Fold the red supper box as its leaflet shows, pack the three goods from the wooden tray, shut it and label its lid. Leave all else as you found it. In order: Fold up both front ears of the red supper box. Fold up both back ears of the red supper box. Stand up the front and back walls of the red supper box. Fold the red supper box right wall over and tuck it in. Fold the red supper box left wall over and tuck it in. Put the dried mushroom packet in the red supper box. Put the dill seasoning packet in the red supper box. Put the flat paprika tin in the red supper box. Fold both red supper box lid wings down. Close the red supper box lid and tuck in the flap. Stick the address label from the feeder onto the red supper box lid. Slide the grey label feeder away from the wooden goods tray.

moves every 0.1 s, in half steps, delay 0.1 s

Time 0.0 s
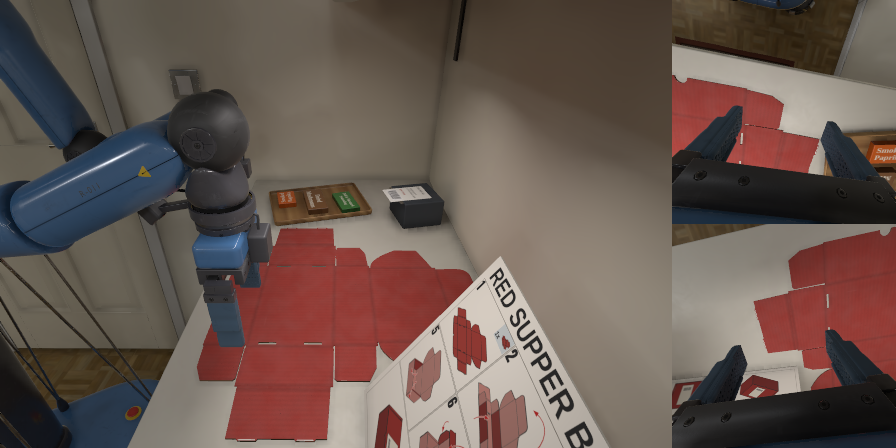C531 R469585338500600500501500600094e393551338 L441603438500600500501500600094e365568444

hold
B502500499
B506501498
B511501496
B517501494
B522502492
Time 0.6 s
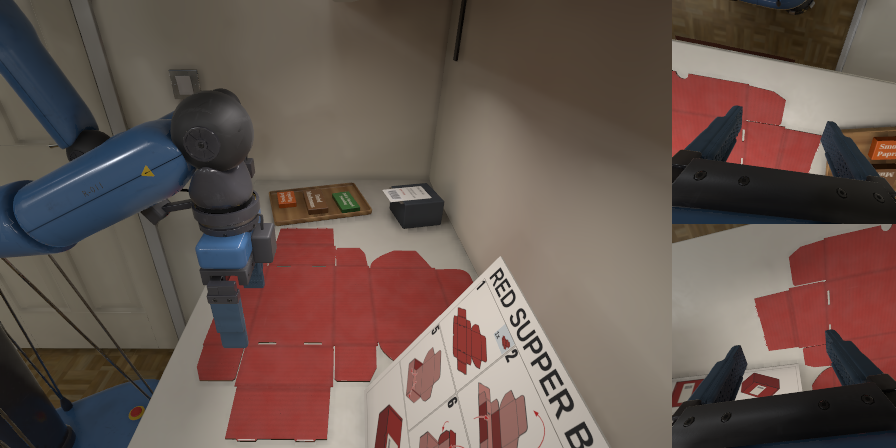C531 R471585337500600500502500600094e395551338 L444602437500600500502500600094e368568443

B526502491
R504502500 B528502490
B530502489
B531503488
L498498500 B530503489
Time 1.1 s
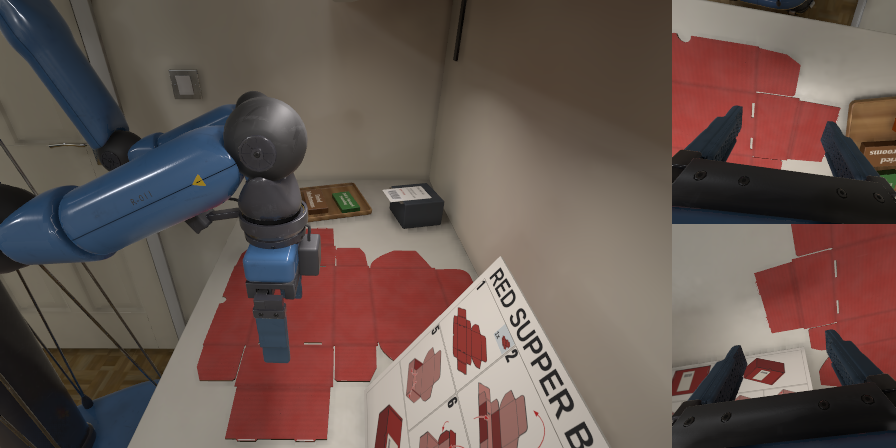C531 R485585332500600500506500600094e407551336 L462603433500600500506500600094e384568442

B528502490
B525502491
B521502492
B517501493
B512500495
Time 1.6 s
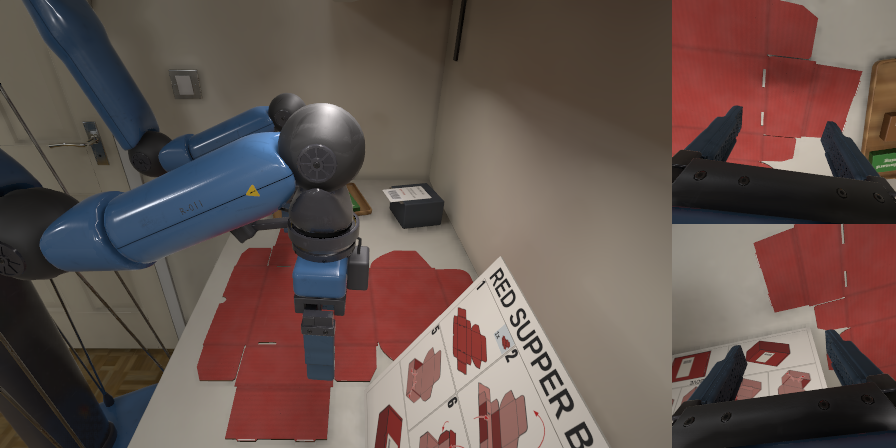C531 R497585327500600500509500600094e420551333 L478603429500600500509500600094e401568441

B506500498
hold
hold
R504528516500498494460 L526510518500498494460
R514562532500494488460 L558524536500494488460
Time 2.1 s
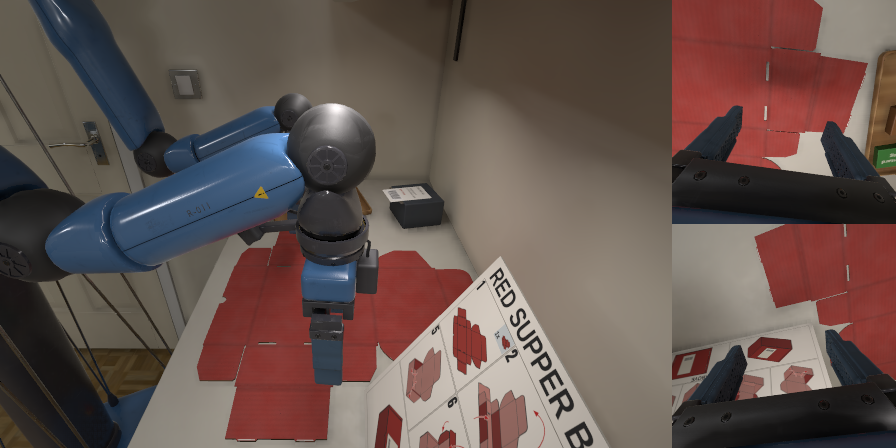C531 R499585326501600500510500600094e423551332 L480603428500600500510500600094e404568440

R522586542498492486460 L580532546498492486460
R526592544498492484500 L588536550498492484500
R522594544500492484500 L586540550500492482500
R518592538500494484460 L576544544500492484460
R510582526500496488460 L548548530500496488460
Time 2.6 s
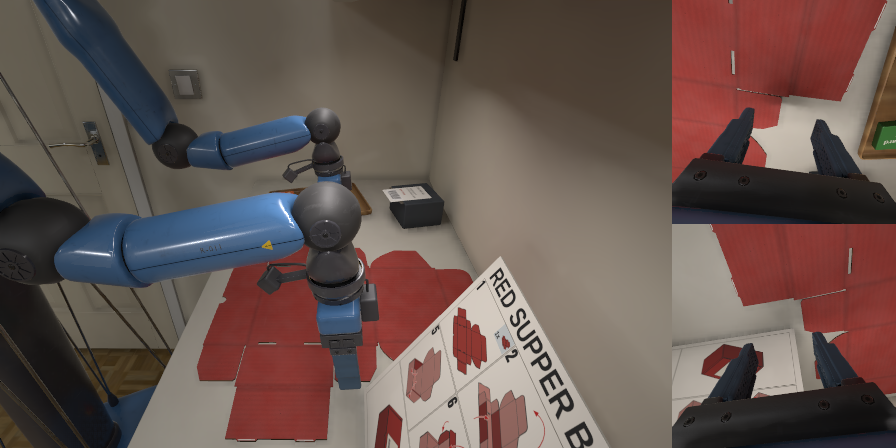C531 R504610337514599500503500600058e417556337 L502613440513599499503500600061e413565443

R504564512500498494460 L522548514500498492460
R500536502500500498463 L506530504500500496460
R500510500
R500500500 L500500500
hold
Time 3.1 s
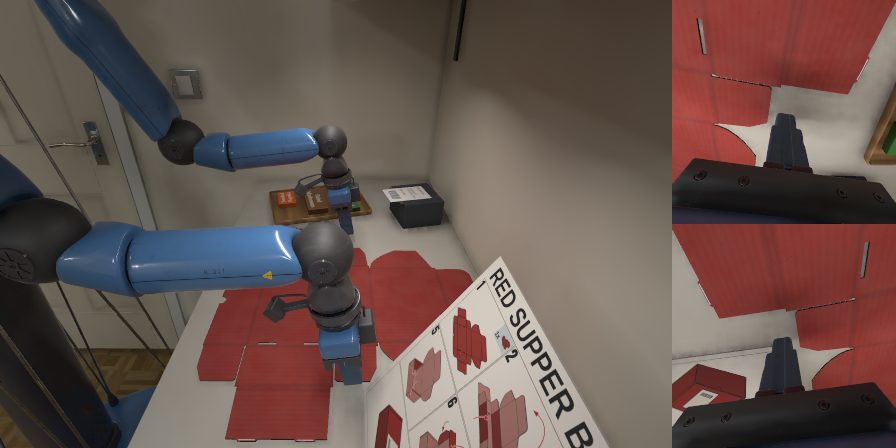C531 R505621340517598499502500600000e416557338 L507621443518598499502500600000e416563444

R498502500 L498502500
R500516500 L500518500
R500532500 L500532500
R500534500 L500534500
R500526500 L500526498
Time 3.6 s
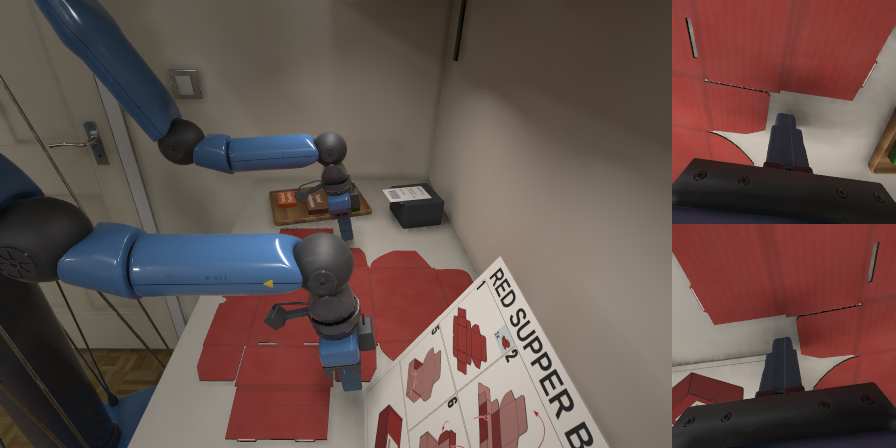C531 R505626340517599499502500600000e416557338 L507626443518598499502500600000e416563444

R500514502 L500514496
R498504506 L500504494
R498498516 L500500486
R500500522 L500500478
R502500514 L500500484
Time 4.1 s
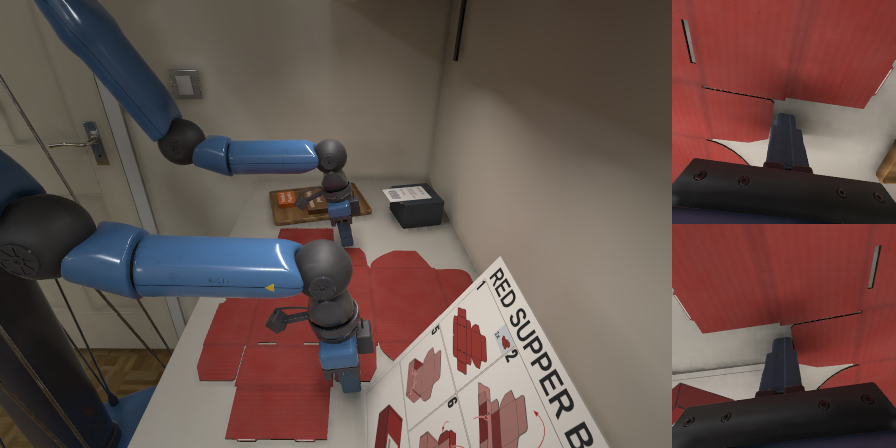C531 R505629342517598499502500600000e417556339 L507629441518598500501500600000e417563444

hold
R500492506 L500492492
R500484506 L500486494
R498486498504498500500 L500486500496500500500
R498492492506498500500 L498492508494500500500
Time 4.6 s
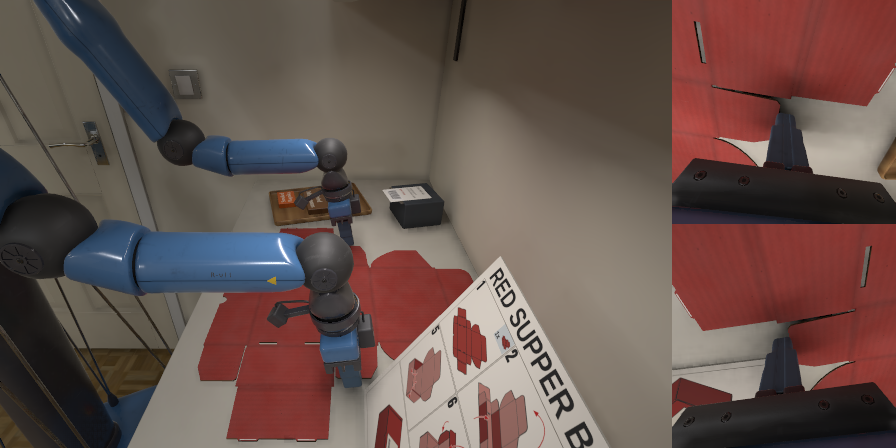C531 R506627343517598499502501600000e416556340 L507627440518598500502500600000e417563443

R500504490506500500500 L498504510494500500500
R500514496506502500500 L500512504494500500500
R500510508510500500500 L500510494492500500500
R500502516514500500500 L500502484486500500500
R500490514524500500500 L500490484476500500500
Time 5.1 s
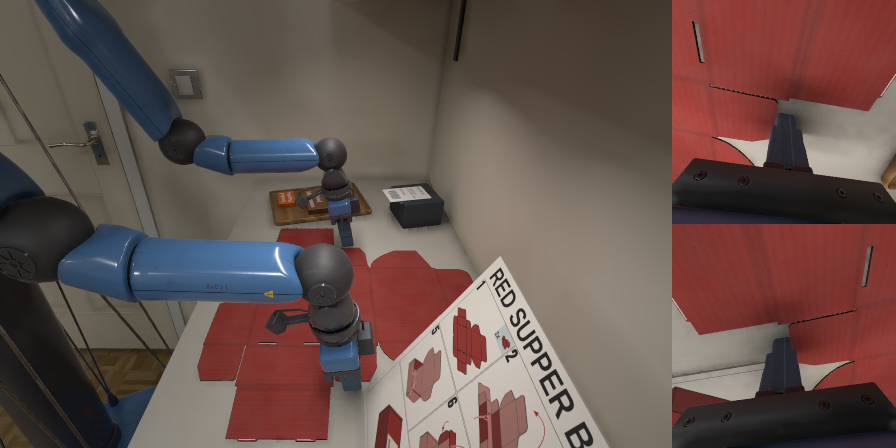C531 R505628343517598506501493600000e416556338 L507628440518598493502507600000e417563445

R498480512536500500500 L500478488464500500500
R498472516542500498500 L500472486458500500500
R500470522542500498500 L500470478460500500500
R500472530538500500500 L500472468462500500500
R500476538532500500500 L500476462468500500500
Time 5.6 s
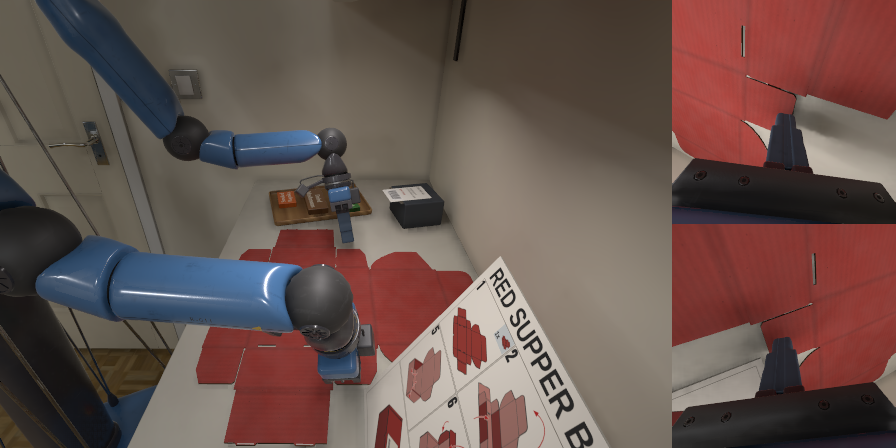C531 R505622348518590539501460592000e416557333 L507622435517590461501539592000e417562449

R500480542518500500500 L500480458482500500500
R500482544 L498482456
R500484548 L498484452498500500500
R498488550 L498488450
R498500552 L498500450
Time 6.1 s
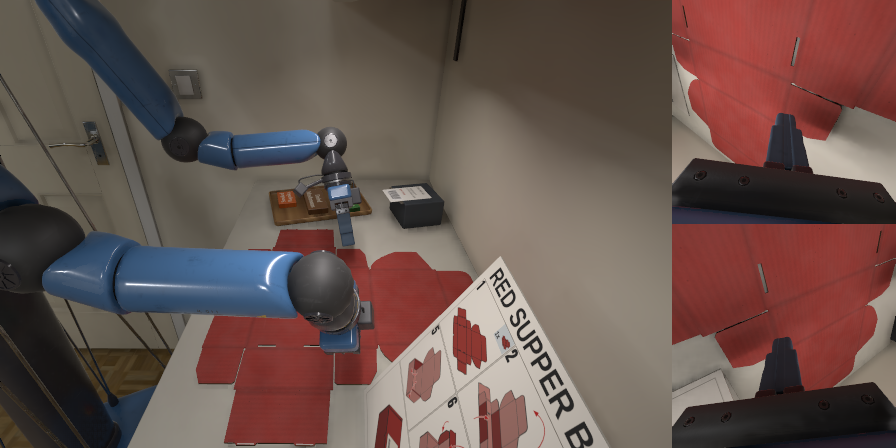C531 R506617360518585549501450587000e416557334 L506617423517585450501550586000e417563448

R500514550 L500514450
R500526544 L500526454
R500530536 L500532464
R500528524 L500528476
R500520514 L500520484
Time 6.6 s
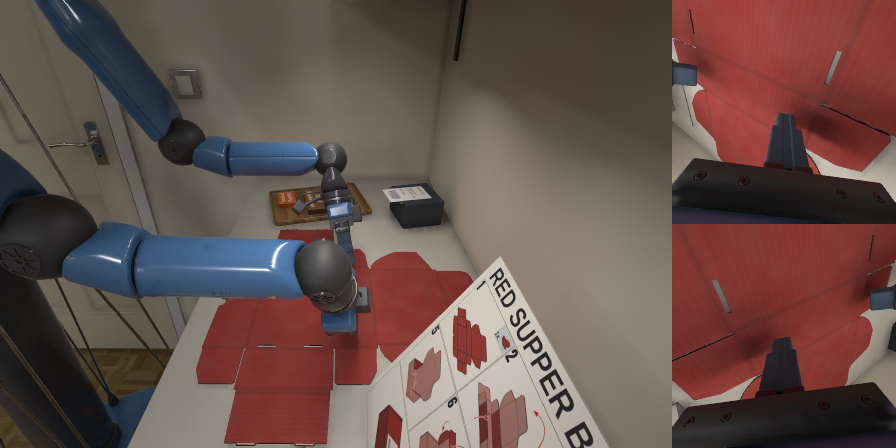C531 R506623372518585549501450587000e416556340 L506623411517585450501550586000e417563443

R500514508 L500512492
R498508506 L498508496
hold
R496496500 L496496500
R486468496496500500500 L486466504504500500500
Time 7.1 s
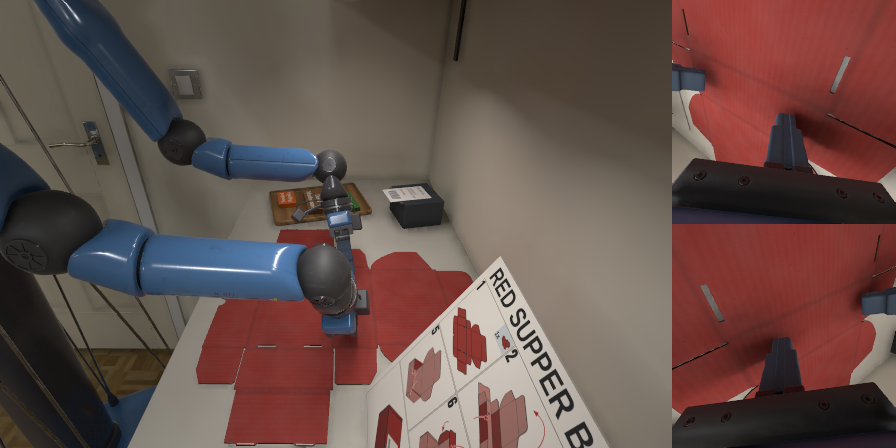C531 R506625373518585549501450587000e417556341 L506625409517585450501550586000e417563443

R470438492492500500500 L470438508508500500500
R456426484490500500500 L456426516512500500500
R444434472486500500500 L444434528516500500500
R434462450480500500500 L432462548520500500500
R426492432476500502500 L426492566522500502500
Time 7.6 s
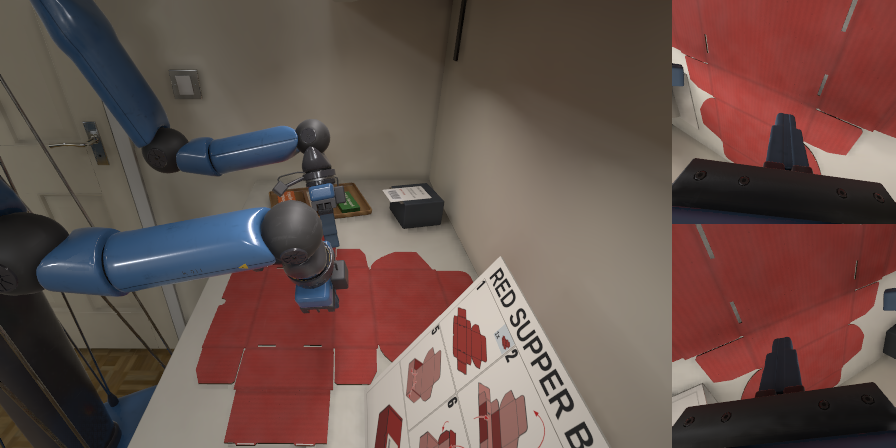C531 R495610369519590540501459591000e406563340 L496610415518590460501541591000e408567443

R422508424476500502500 L422510576524500502500
R418514424476500502500 L418516578526500500500
R412520430474500500500 L412520570526502500500
R406526442474500500500 L408526560526500502500
R402532452476500502500 L404532548524500502500
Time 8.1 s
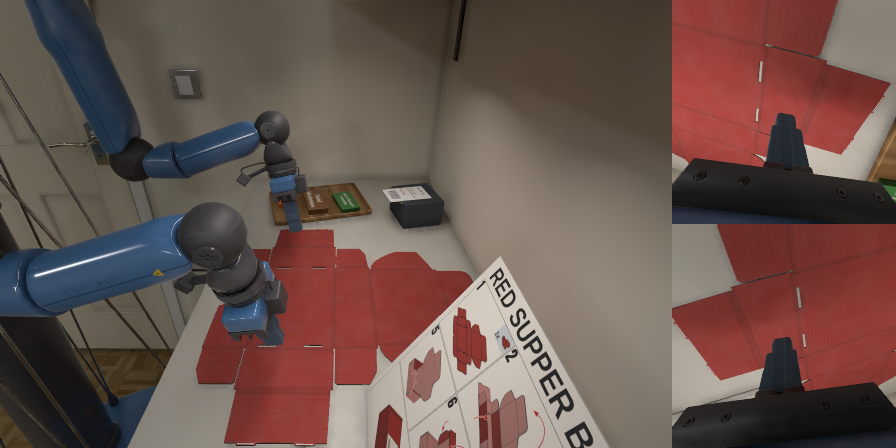C531 R473613349519597518502481598000e386571338 L474613434518597481501519598000e387573445

R404536458476500502500 L404536540524500500500
R418532466478498500500 L416532534520500500500
R436524476484500500500 L434524526516500500500
R464514486492500502500 L464514514510500502500
hold
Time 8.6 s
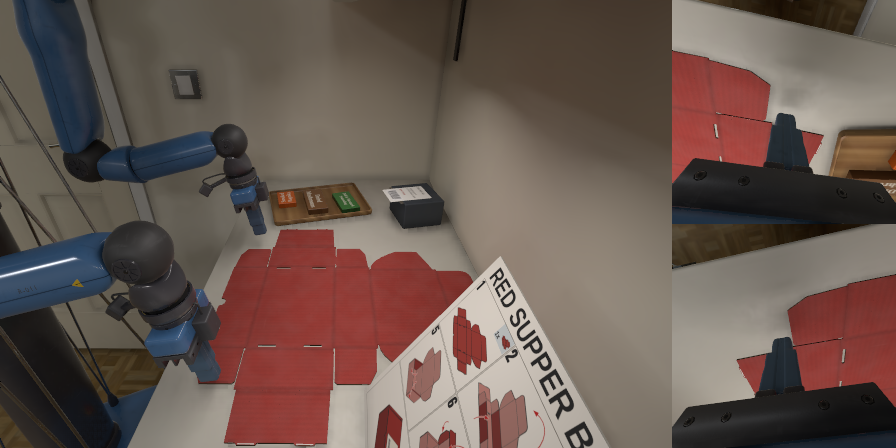C531 R450621341518598500502499600000e362574337 L452621444518598499501501600000e363573445

hold
L504500500500500500500
hold
hold
R498516496 L498516496
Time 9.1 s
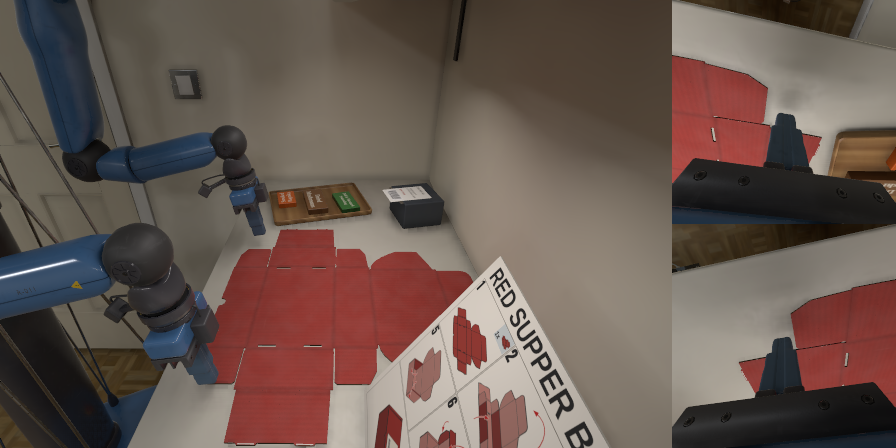C531 R451621340517599500501500600000e361574337 L452621444518598500501500600000e362573445

R500534492 L500534490
R500534492 L500534492
R500524498 L502524498
R500518500 L500518500
R500514500 L500512500
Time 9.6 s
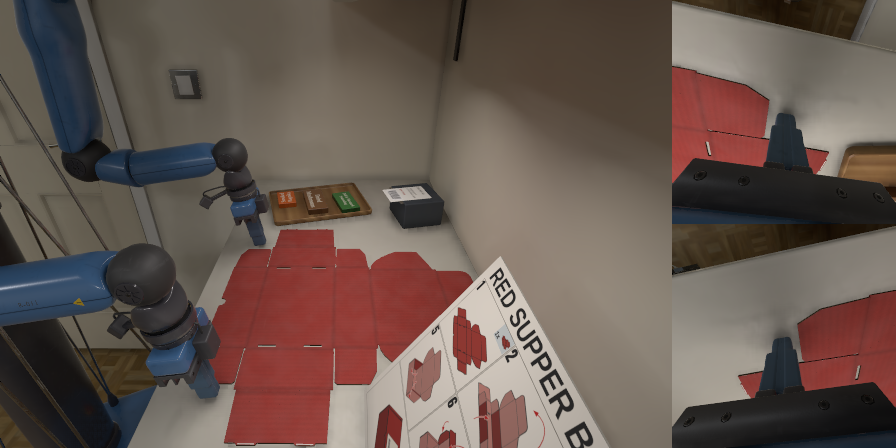C531 R450628339517599500501500600000e360574337 L452628443517598500501500600000e362573445

L498508500
hold
hold
hold
hold
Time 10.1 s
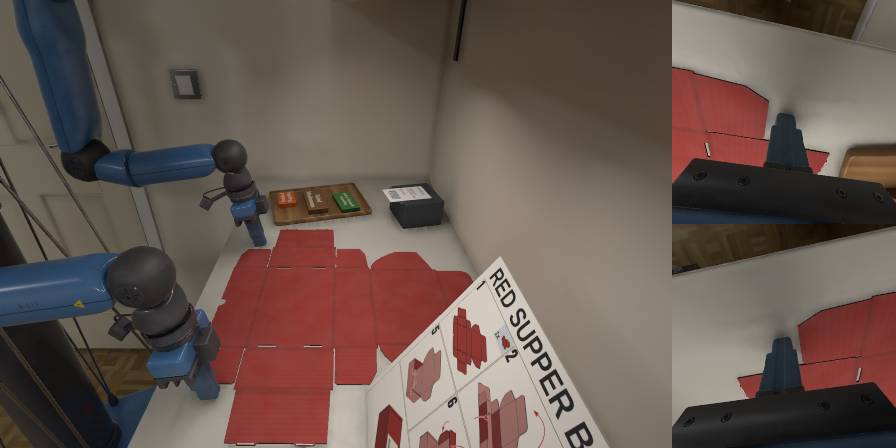C531 R450629339517598500501500600000e361574337 L452629443518598500501500600000e362573445

R500502504 L500504496
R500500508 L500502492
R500498516 L500500484
R500498520 L500500478
R500498514 L500500484
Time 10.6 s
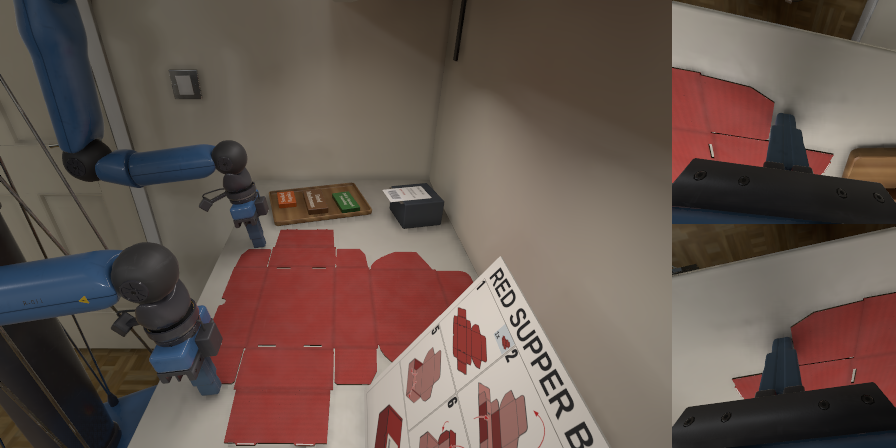C531 R450629341517599500501500600000e361574337 L452629441517598500501500600000e362573445

hold
R500494506 L500494492
R500488506 L500490492
R500486508504500498500 L500486492496500500500
R500486510506500498500 L500484492494500500500
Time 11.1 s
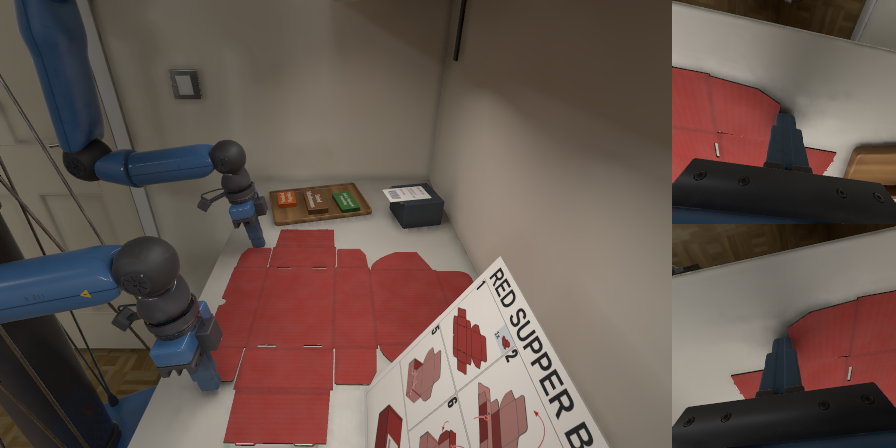C531 R450627342517598499501501600000e361574337 L452627440518598501501499600000e362573446

R500490508 L500490492
R502496506504500500500
hold
hold
R500496508504500500500 L500496494494502500500
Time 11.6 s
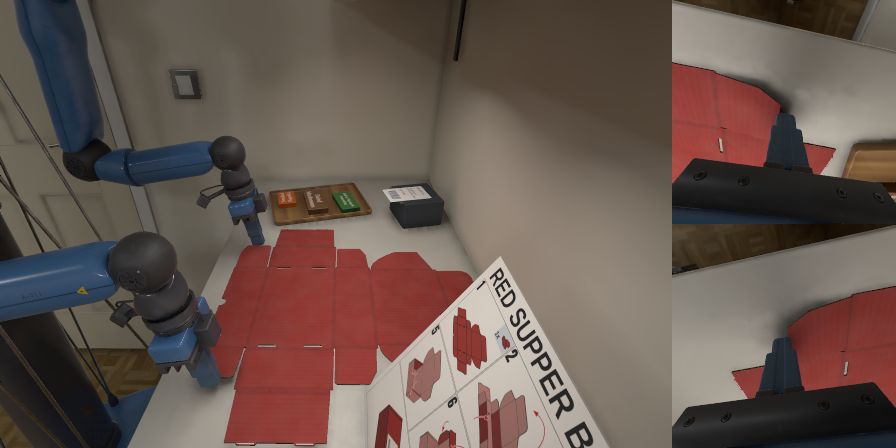C531 R450625342518598500502500600000e361574337 L452626439518598500501500600000e362573446

R500492508506500500500 L502492494492502500500
R500494500 L502492502
R500498490 L500496510
R500508490 L500508512
R498520494 L500520508
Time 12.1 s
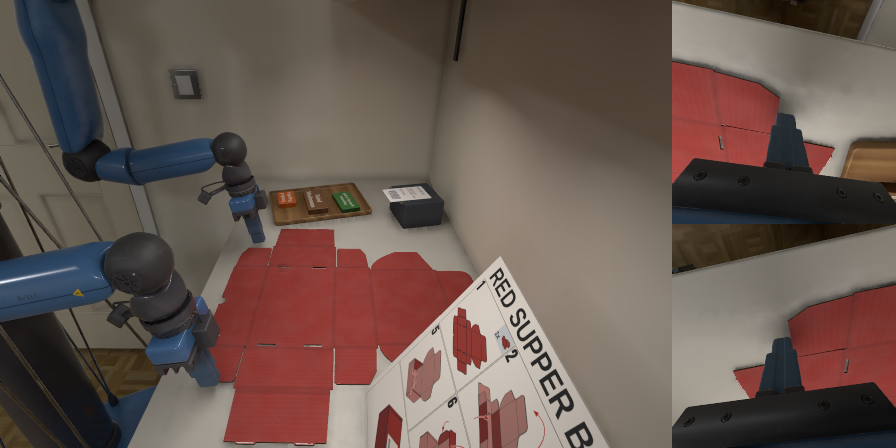C531 R451625341518598502501497600000e360574337 L452625440517598496502503600000e362573445

R498520496 L500520502
R500512498 L500512500
L500504500
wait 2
R500500500
L500500500
R500502502498500500500 L500502500504500500500
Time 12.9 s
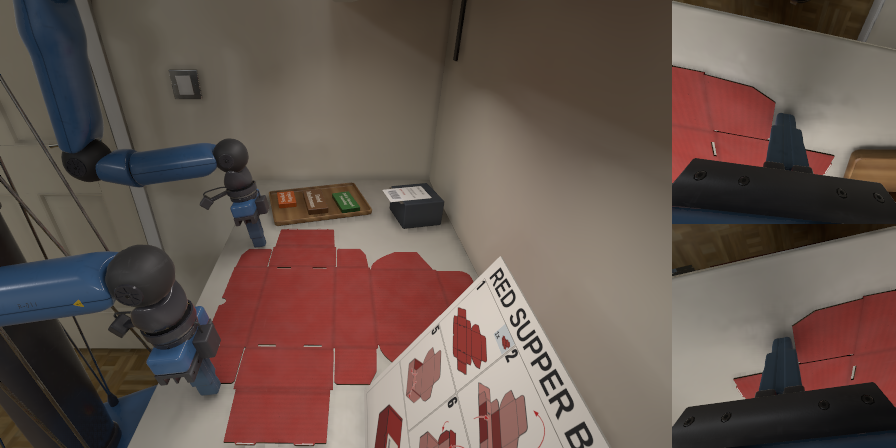C531 R450628341518598503502497600000e360574337 L452628441517598496502504600000e362573445

R500502502494500500500 L500504500506500500500
R500502508 L500502492506500500500
R500500514 L500502486
hold
R502498506500500500500 L500500494
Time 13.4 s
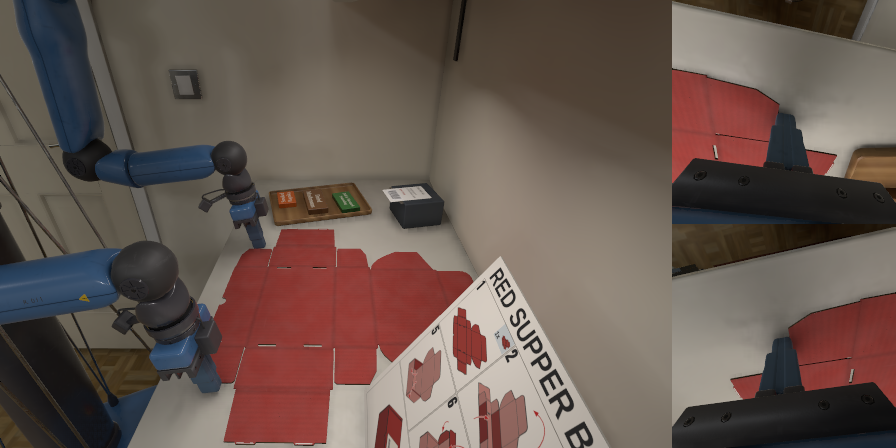C531 R450629342518598500502500600000e360574337 L452629440517598501502499600000e362573446

R502494506 L500496494
R500488506 L500490492496500500500
R500484508506500500500 L500484492492500500500
R500482510512500500500 L500482490488500500500
R500482512516500500500 L500482488484500500500
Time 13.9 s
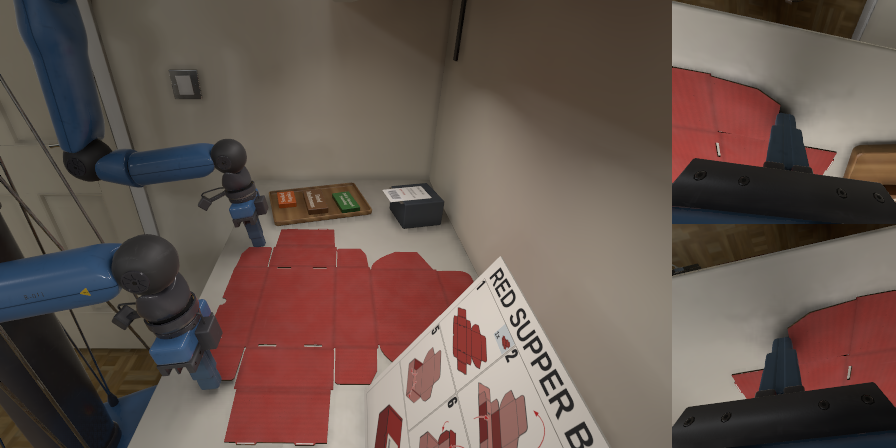C531 R450627342518598499502501600000e360574337 L452627440517598500502499600000e362573446

R500482512520500500500 L500482488482500500500
R500484514522500500500 L500482486480500500500
R500484516522500500500 L500482484478500500500
R500486520522500500500 L500484482478500500500
R500488518520500500500 L500488482480500500500
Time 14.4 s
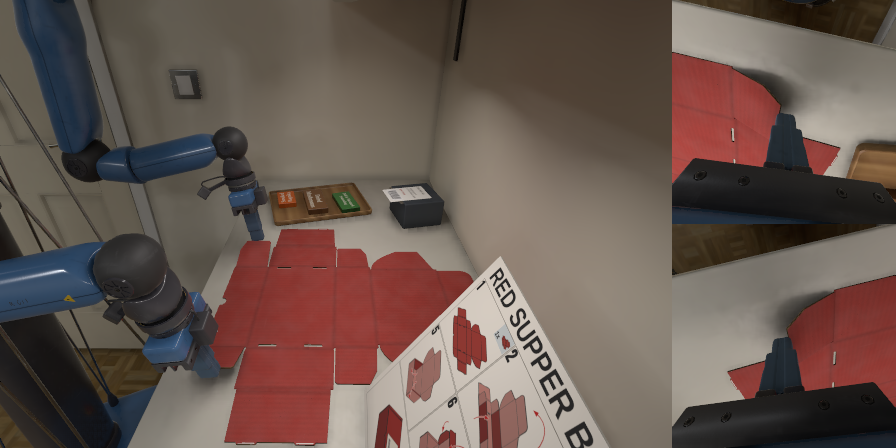C531 R450621344518597514502485599000e361574338 L452622438517597485502515599000e362573444

R500494514 L500494486486500500500
R500502510506500500500
hold
hold
R500498514512500502500 L500498486488500500500
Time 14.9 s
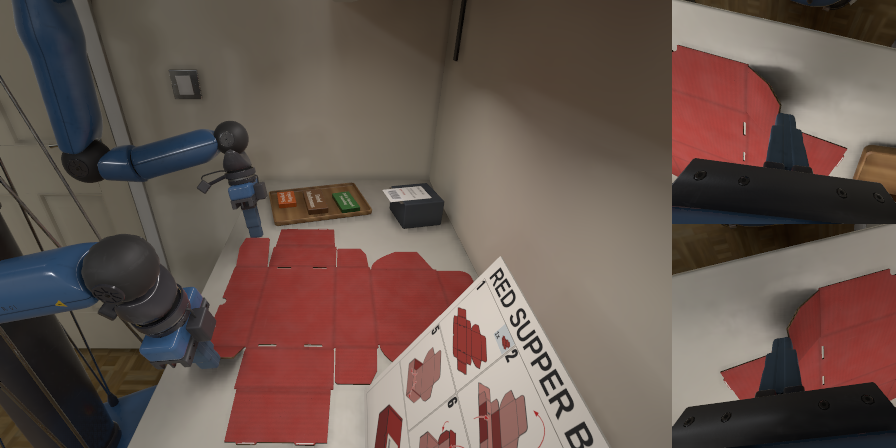C531 R451619346519596522502477597000e361574338 L452619436518596477502523597000e363573444

R500490524522500502500 L500490478478500500500
R502484526524500500500 L502484476476500502500
R500482526524500498500 L500480474476500500500
R500482528522500498500 L498482472478500500500
R498484530520500500500 L498486468480500500500
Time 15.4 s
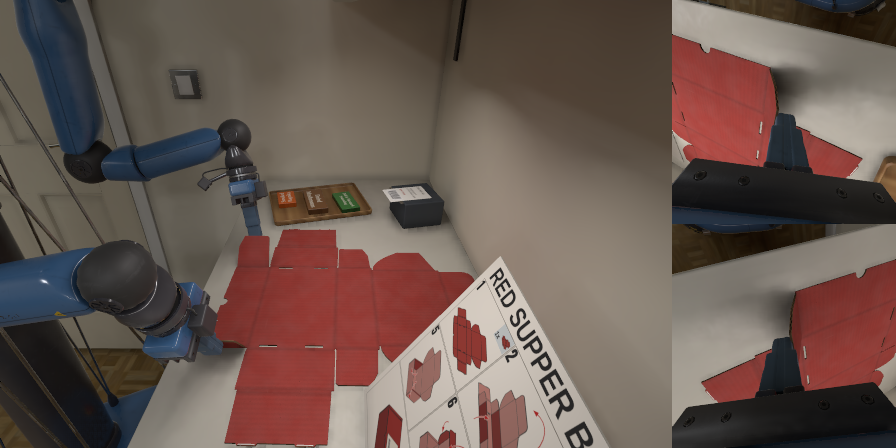C531 R451616351518591538502461592000e361574338 L452616431517591461502539592000e363573443

R500488532516500500500 L500490466484500500500
R500494534510500500500 L500494466490500500500
R500498536506500500500 L500498466
R500502536 L500502464498500500500
R500506534 L498506466
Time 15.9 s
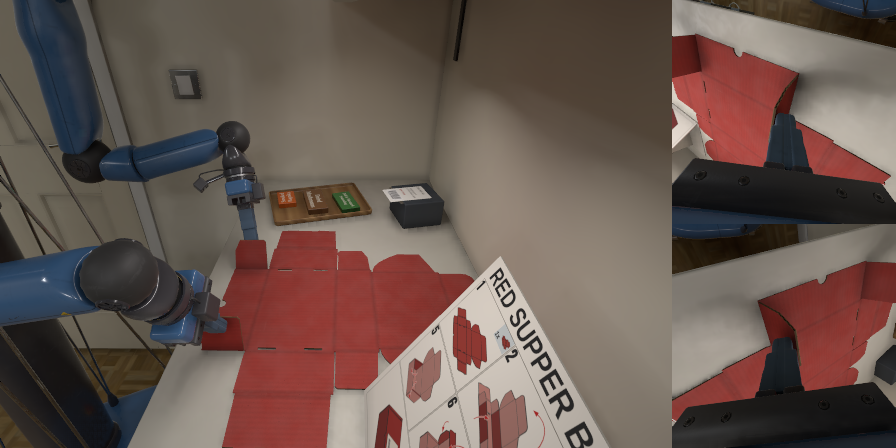C531 R451614360519585549502450587000e361574338 L452614422517586451502549587000e363573444

R498510532 L498510468
R500516530 L500516470
R500518526 L500518474
R500512516 L500512484
hold
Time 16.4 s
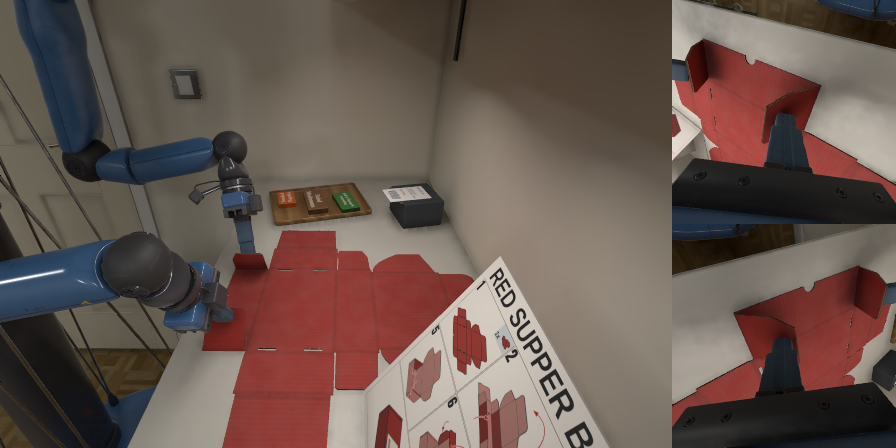C531 R451617368519585549502450587000e360574337 L452617414517585451502550587000e362573445

hold
hold
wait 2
L502500500
hold
L502500500
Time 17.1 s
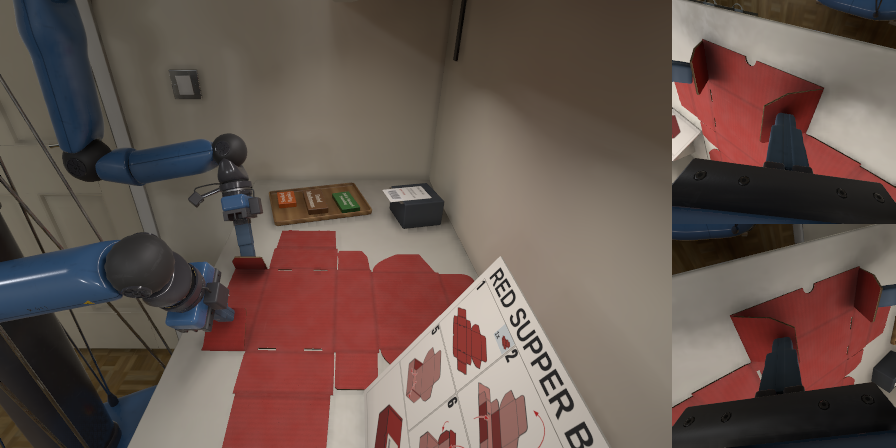C531 R451617369519585549502450587000e360574337 L452617413517585450502550587000e362573445

hold
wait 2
R502518504 L502518480
R502534508 L504534464500502500500
R502536506 L502536472
R500528504 L500528488
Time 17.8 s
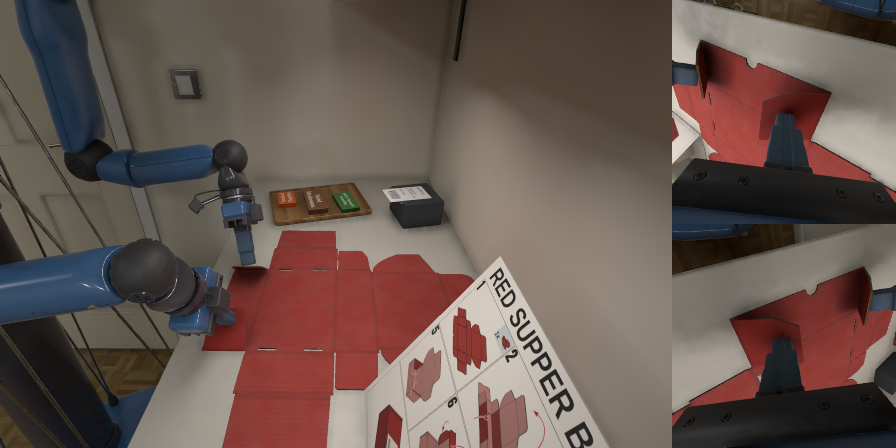C531 R451621370519585549502450587000e361574337 L452621409516585450502550587000e363573446

R500518504 L500518494
R500512504 L500512496
R500506504
R502496502 L502496500
R514468498496502500500 L514468502504500500500
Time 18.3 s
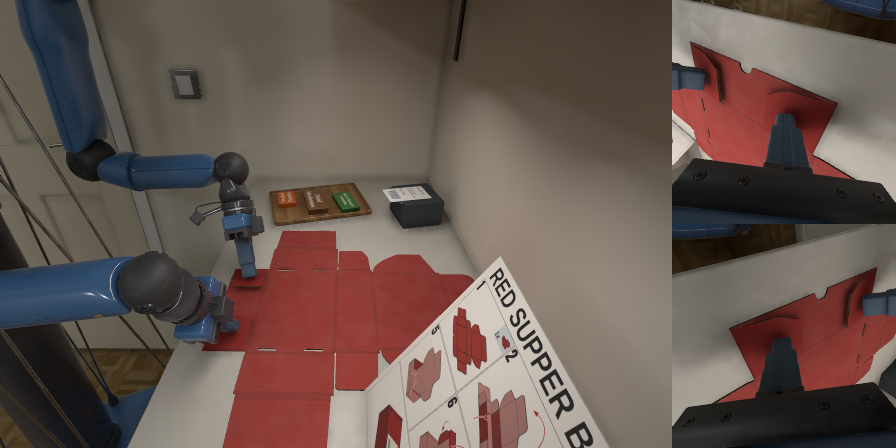C531 R451626371519585549502450587000e361574337 L452626407516585450502550587000e364573446

R528438494492502500500 L528438506508500500500
R542428484488500500500 L542428516510500500500
R552434472486500500500 L552436526514500500500
R564462452482500502500 L564462546520500500500
R572490434478500502500 L574490564522500500500
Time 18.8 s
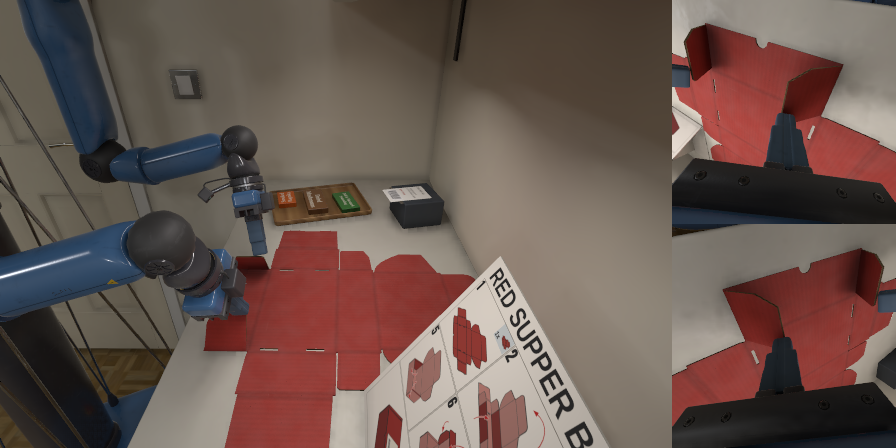C531 R460611367519589541502457590000e370573338 L461611410517589457503543590000e373574445

R576508424476500500500 L578506572524500500500
R578512422476500500500 L580512574524500500500
R582518430474500500500 L584518568526500498500
R586524440474500500500 L588524560526500498500
R590530450474500500500 L592532548526500500500
